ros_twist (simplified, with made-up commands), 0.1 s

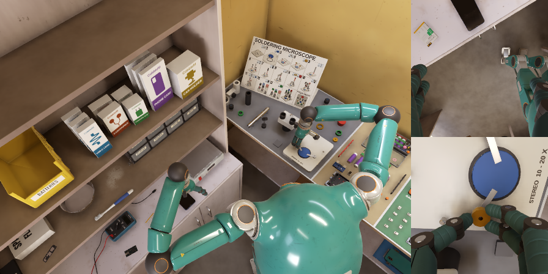R 453 -172 45, -1 1 -100, -63 78 1, 13, tips 0 -16 144, 12 15 146, -12 14 146. L 223 421 205, 0 0 -100, 0 -100 0, 126, tips 0 75 145, 12 -74 147, -12 -74 147. Base. Camera -253 332 1350, 55 -3 -84, -19 -98 -9

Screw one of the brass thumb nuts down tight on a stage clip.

right_twist: {linear: {x: -0.001, y: -0.004, z: 0.000}, angular: {x: -0.04, y: 0.05, z: -2.20}}
right_gripper: {position: 0.000}
right_thumb: {thumb_x: 0.000, thumb_y: 0.000, thumb_z: 0.000}
right_index: {index_x: 0.000, index_y: 0.000, index_z: 0.000}
right_middle: {middle_x: 0.000, middle_y: 0.000, middle_z: 0.000}
left_twist: {linear: {x: 0.000, y: 0.000, z: 0.000}, angular: {x: 0.00, y: 0.00, z: 0.00}}
left_gripper: {position: 0.126}
left_thumb: {thumb_x: 0.000, thumb_y: 0.000, thumb_z: 0.000}
left_index: {index_x: 0.000, index_y: 0.000, index_z: 0.000}
left_middle: {middle_x: 0.000, middle_y: 0.000, middle_z: 0.000}
cmd_vel: {linear: {x: 0.000, y: 0.000}, angular: {z: 0.00}}
